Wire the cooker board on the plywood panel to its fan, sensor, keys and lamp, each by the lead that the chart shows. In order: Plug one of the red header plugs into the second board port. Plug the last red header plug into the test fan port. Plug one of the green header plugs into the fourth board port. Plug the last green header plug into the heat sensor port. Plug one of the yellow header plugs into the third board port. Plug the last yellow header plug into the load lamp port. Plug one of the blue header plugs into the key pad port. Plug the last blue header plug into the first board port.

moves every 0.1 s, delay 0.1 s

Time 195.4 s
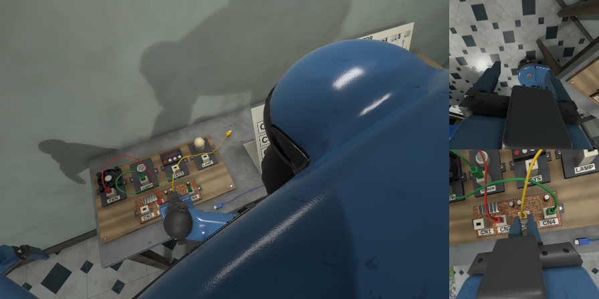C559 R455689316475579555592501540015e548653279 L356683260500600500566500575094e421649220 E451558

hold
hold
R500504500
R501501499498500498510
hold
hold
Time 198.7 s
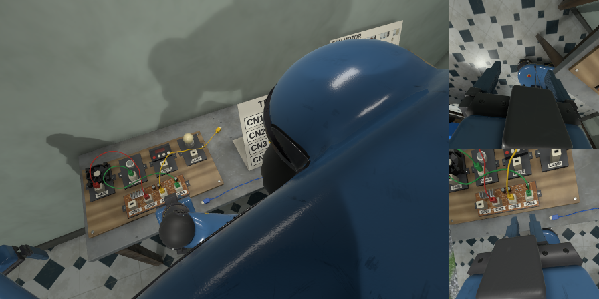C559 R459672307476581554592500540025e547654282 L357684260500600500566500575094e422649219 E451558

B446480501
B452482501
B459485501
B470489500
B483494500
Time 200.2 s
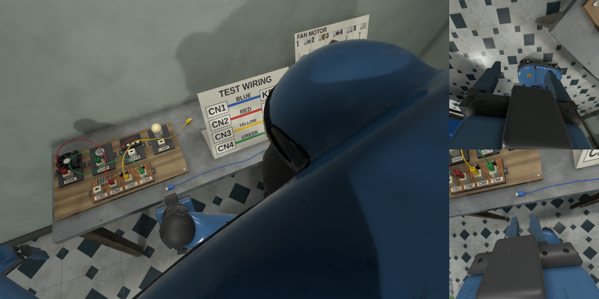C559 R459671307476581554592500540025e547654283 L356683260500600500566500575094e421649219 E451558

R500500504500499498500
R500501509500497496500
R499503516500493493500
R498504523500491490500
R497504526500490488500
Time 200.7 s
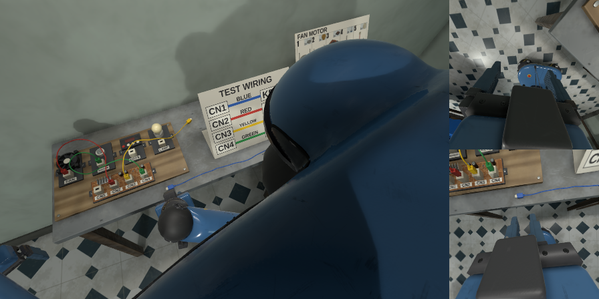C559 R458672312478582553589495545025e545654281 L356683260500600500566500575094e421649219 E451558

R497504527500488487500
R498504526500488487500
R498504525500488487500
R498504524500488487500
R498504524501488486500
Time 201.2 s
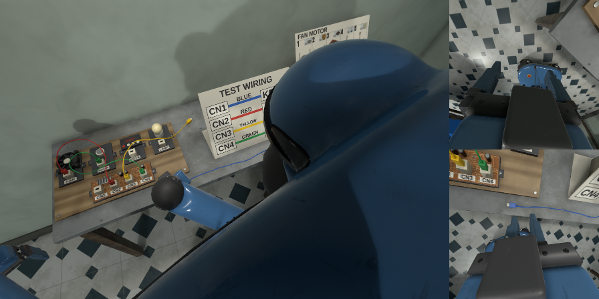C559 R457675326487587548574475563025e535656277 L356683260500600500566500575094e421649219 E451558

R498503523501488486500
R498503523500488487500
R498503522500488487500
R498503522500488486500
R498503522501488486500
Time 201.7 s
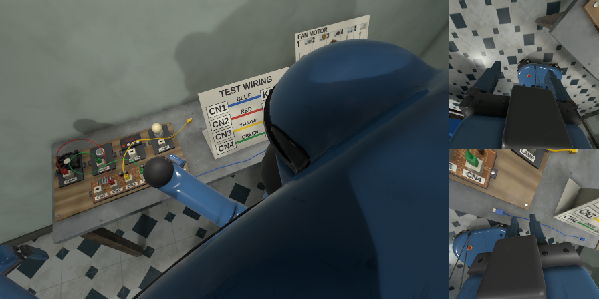C559 R456677339499588547549460578025e523657281 L356684260500600500566500575094e421649219 E451558

R498503521501488487500
R498503521500488487500
R499503521500489487500
R499503521500489487500
R498503520500488487500
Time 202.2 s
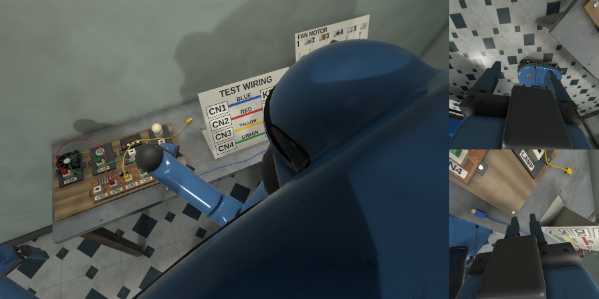C559 R455679351511587548518451585025e514656286 L356684260500600500566500575094e421649219 E451558

R498503521500488487500
R498503521501488486500
R498502521501488486500
R498502521500488487500
R498503521500488487500
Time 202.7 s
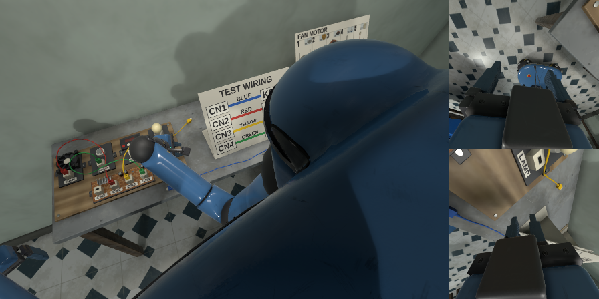C559 R454681362522583552485450585025e506654291 L356683260500600500566500575094e421649219 E451558

R498503521500488487500
R498503521500488487500
R498503522500488487500
R498503522500488487500
R498502522500488487500
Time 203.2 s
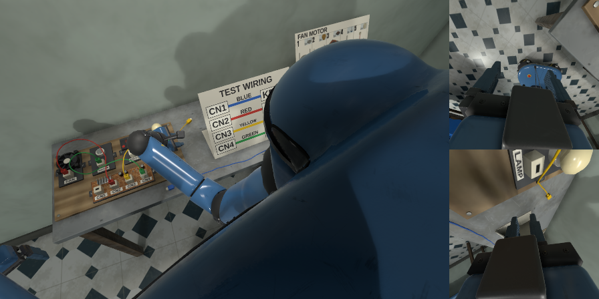C559 R453683375530576557454459579025e500652297 L356683260500600500566500575094e421649219 E451558

R498503522501488487500
R498503523501488487500
R497503524500488487500
R497504525500488487500
R498505525500488487500
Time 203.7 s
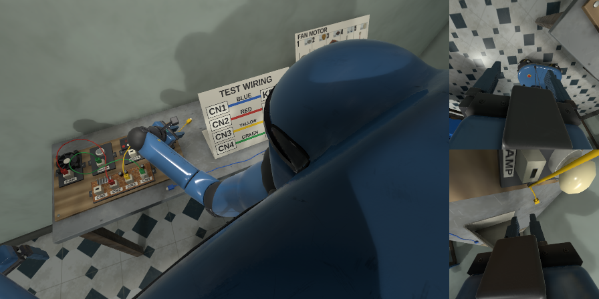C559 R451685387534568565429474565025e495649302 L356683260500600500566500575094e421649219 E451558

R499506525500488487500
R500507526500488488500
R502508525500489488500
R502508519500491491500
R503507513500493494500
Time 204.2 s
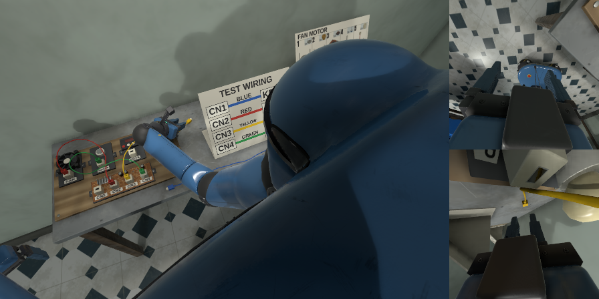C559 R451688402535560572412494548025e491646308 L356683260500600500566500575094e421649219 E451558

R503504507501496496500
R501502503
hold
hold
hold
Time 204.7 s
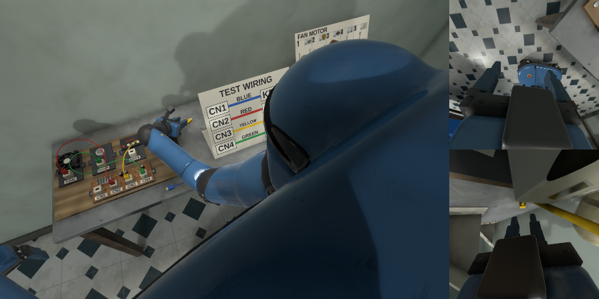C559 R452691406534557575409500542025e491646309 L356684260500600500566500575094e421649219 E451558

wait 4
R501499499
hold
hold
hold
R502503505
R505506510
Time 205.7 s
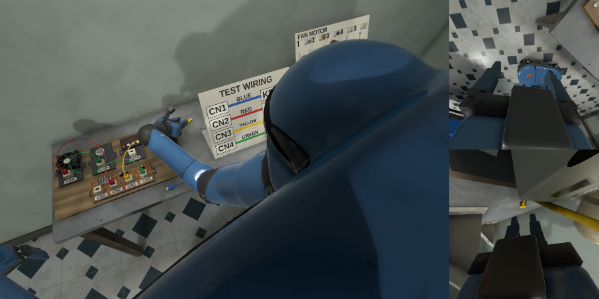C559 R452691405534557575409500542025e491646309 L356683260500600500566500575094e421649219 E451558

R508508514
R509511517
R508513517
R507513514
R504512508
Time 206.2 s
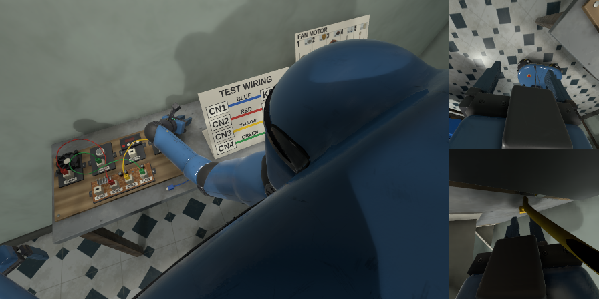C559 R456696413534557575409500542025e490643314 L356683260500600500566500575094e421649219 E451558

R502509504
R501506501
R501503500
hold
hold
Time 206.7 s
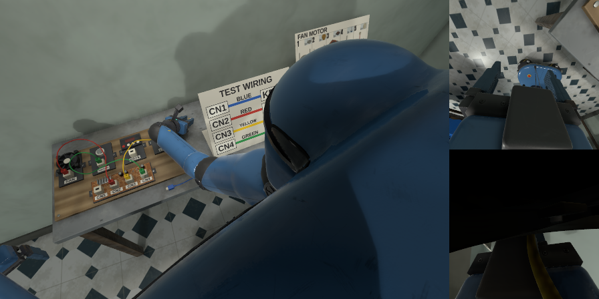C559 R457700416534557575409500542025e489642317 L356684260500600500566500575094e421649220 E451558

R500502500499500500475
hold
hold
hold
hold
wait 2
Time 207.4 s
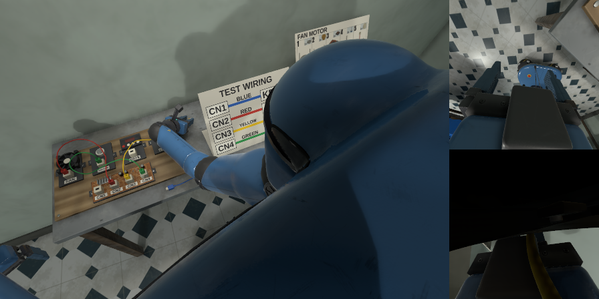C559 R457700416534557575409500542025e489642317 L356684260500600500566500575094e421649220 E451558

hold
hold
hold
R501499500
R501495500
R500485500
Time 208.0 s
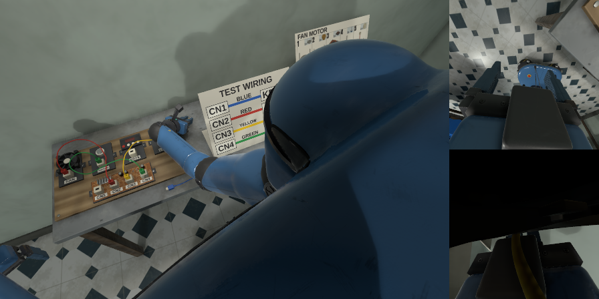C559 R457700416534557574409500542015e490642317 L356684260500600500566500575094e421649219 E451558

R499477498500501501500
R499475497500505505500
R498477496500509510500
R497481495500511513500
R497486495500512513500
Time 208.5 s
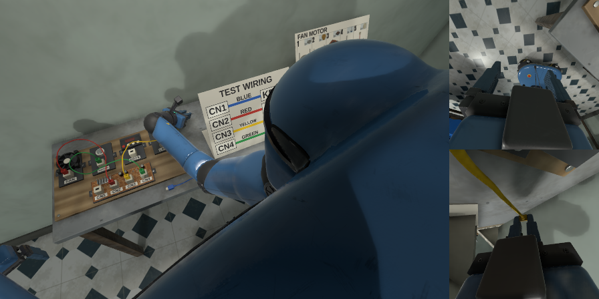C559 R456688414534561571414491550015e491643315 L356683260500600500566500575094e421649220 E451558

R496488494501513513500
R495489493500513513500
R495490492500513513500
R496492491500513514500
R495494491500512514500
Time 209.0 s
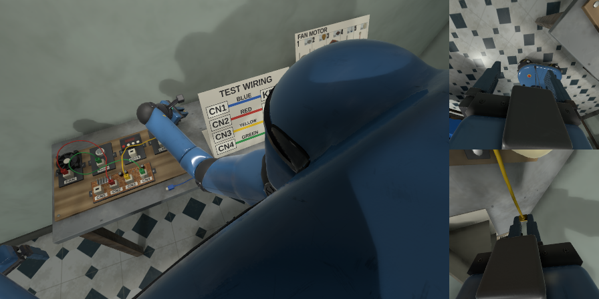C559 R454682410534570563433470568015e490642316 L356683260500600500566500575094e421649219 E451558

R495495491500512513500
R495495490500513513500
R494496490500513513500
R494497490500512514500
R494497490500512514500
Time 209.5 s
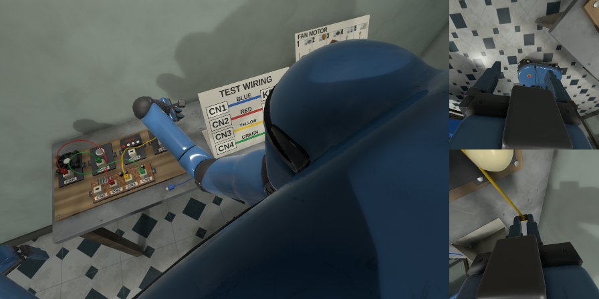C559 R451680405529578556461456581015e489642316 L356684260500600500566500575094e421649219 E451558

R495497491500512513500
R494498491500512513500
R494498490500512514500
R494498490500512514500
R494499491500513513500
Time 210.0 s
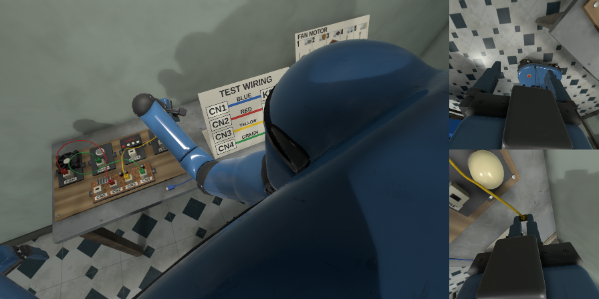C559 R448679400520584550493450586015e491643314 L356684260500600500566500575094e421649219 E451558

R494499491500513513500
R494499490500512514500
R494499490500512514500
R494499490500512513500
R494500490500512513500
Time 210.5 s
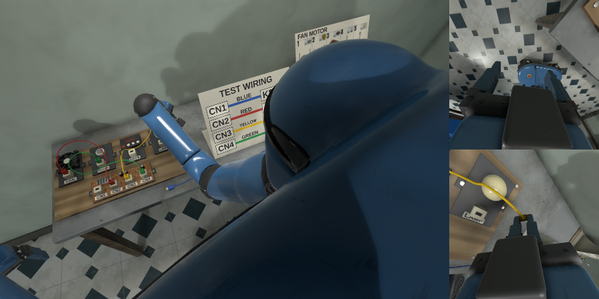C559 R444678395510588547527452584015e493645312 L356684260500600500566500575094e421649219 E451558

R494500490500512514500
R494500490500512514500
R494500490500512513500
R493500490500512513500
R493500490500512514500
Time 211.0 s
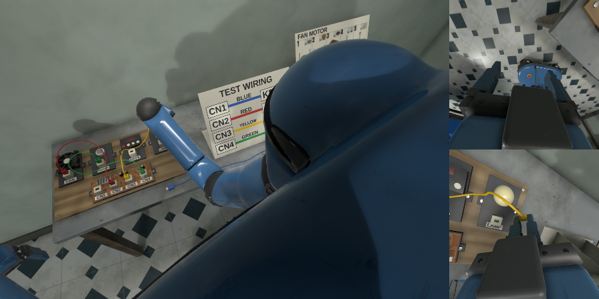C559 R441678390499589546554462575015e496648308 L356683260500600500566500575094e421649219 E451558

R493500489500512514500
R493501489500512514500
R493501489500512514500
R493502489500513513500
R492503488500513513500
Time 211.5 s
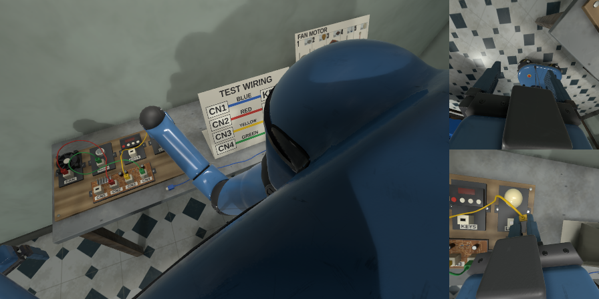C559 R437679383486586548580481557015e500651303 L356683260500600500566500575094e421649219 E451558

R493505488500511513500
R494506490500510513500
R495510492500508509500
R496512494500505505500
R498510497
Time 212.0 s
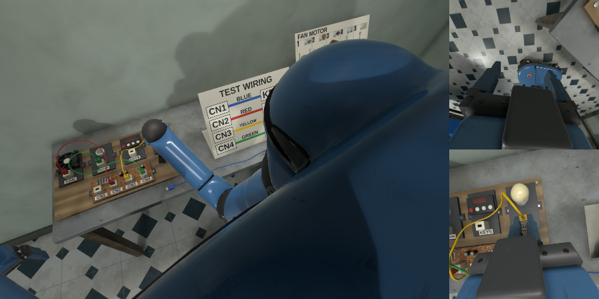C559 R433683378478583552591499541015e505653297 L356683260500600500566500575094e421649219 E451558

R500506500
hold
hold
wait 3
R500501499501501501500
R500503499
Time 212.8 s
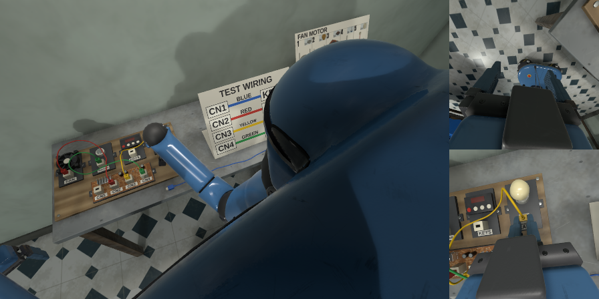C559 R433685377478582552592500540015e506653296 L356683260500600500566500575094e421649219 E451558

R500504499500501501500
R500505499
R500505500
R500505500
R501505500
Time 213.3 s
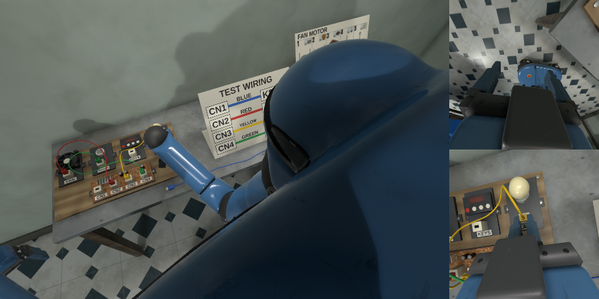C559 R433688377477582553592501538015e506654295 L356683260500600500566500575094e421649219 E451558

R501507499
R501508499
R501509499
R501511499
R501510499
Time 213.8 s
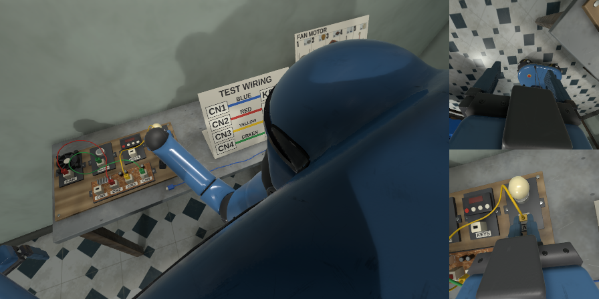C559 R432689378476581554592501538015e506654296 L356683260500600500566500575094e421649220 E451558

R501510499
hold
hold
R500503499
R500500499498500499510
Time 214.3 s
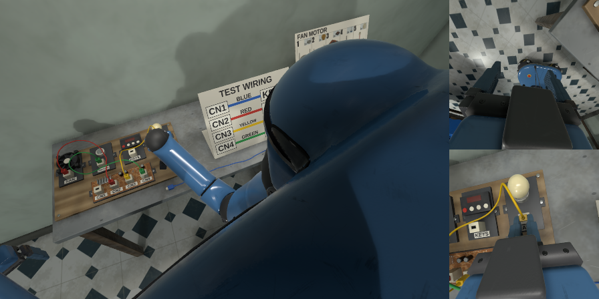C559 R433690378477581554592501538015e507654295 L356683260500600500566500575094e421649220 E451558

hold
R500499499
hold
hold
hold
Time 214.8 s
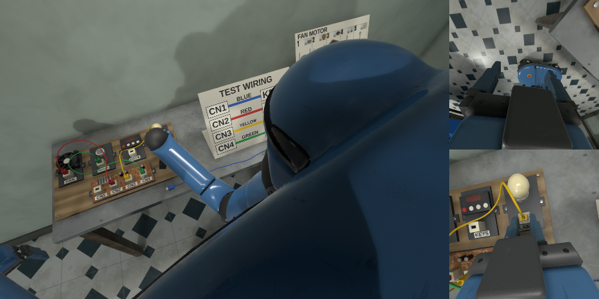C559 R433690377477582553592501538025e506654295 L356683260500600500566500575094e421649219 E451558

hold
hold
R501498499
R502495497
R503488493
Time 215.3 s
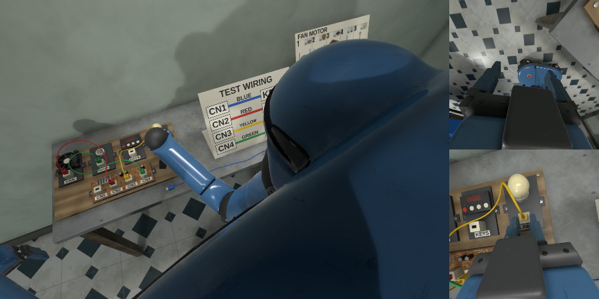C559 R433689377477582553592501538025e507654295 L356683260500600500566500575094e421649219 E451558

R505480490
R509469485
R514462481
R524472480500496495500
R534488483501491490500
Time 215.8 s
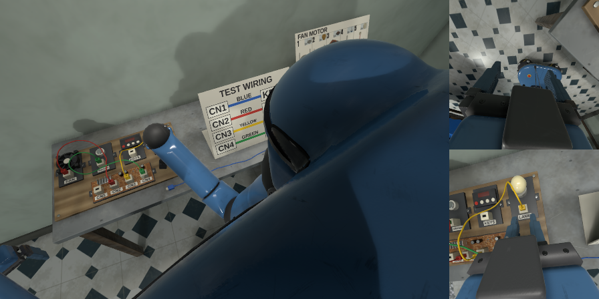C559 R438674369477582553592500539025e509655292 L356684260500600500566500575094e421649219 E451558

R540500485501489487500
R542506485501489486500
R542507485501489485500
R540507486500490484500
R538506487500490484500
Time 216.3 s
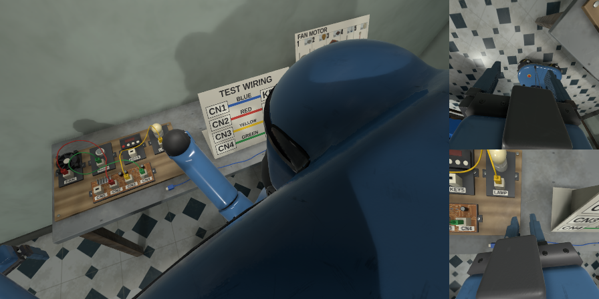C559 R460675361488585551579478557025e521657283 L356683260500600500566500575094e421649219 E451558

R536506488500490484500
R535506488499491484500
R534505488498491483500
R533505489498492483500
R532505490497492484500
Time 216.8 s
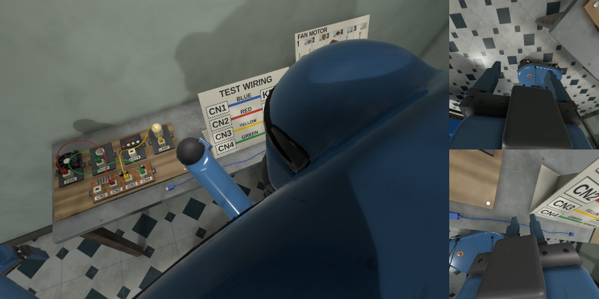C559 R479678354505587548557458570025e529656275 L356683260500600500566500575094e421649219 E451558

R531504491497492484500
R531504493496492483500
R531505497495493483500
R531505500495493484500
R529504503495493484500
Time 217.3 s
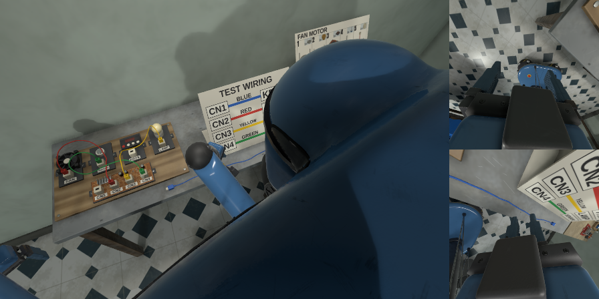C559 R496681350525586544531450581025e534656270 L356683260500600500566500575094e421649219 E451558

R529504505494493484500
R528503508493493484500
R526503511493493484500
R525503513493492484500
R525503514493492485500
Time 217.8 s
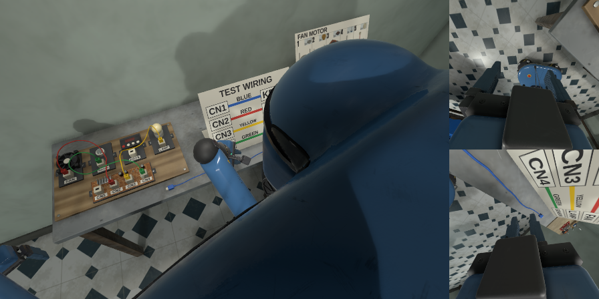C559 R512683355545581538504456589025e532656270 L356683260500600500566500575094e421649219 E451558

R524503516493493485500
R524503516492493485500
R524503516492492485500
R524503517492492485500
R525503517491492486500
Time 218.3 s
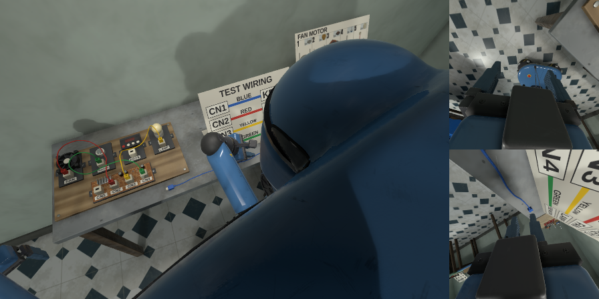C559 R526685363561571534480472594025e528656274 L356683260500600500566500575094e421649219 E451558

R526504518491492486500
R526506518492492486500
R525508516493492488500
R520509512494494491500
R514508508496496493500
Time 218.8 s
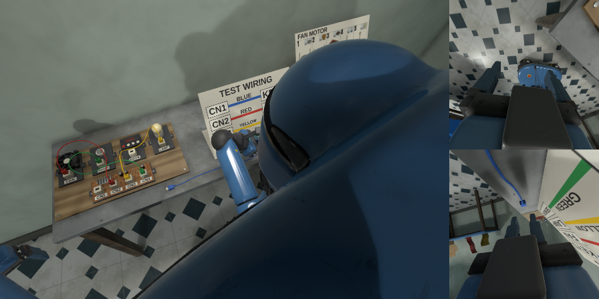C559 R540689372573560533462495592025e525657278 L356683260500600500566500575094e421649219 E451558

R507505504498497496500
R503503501499498498500
hold
hold
hold
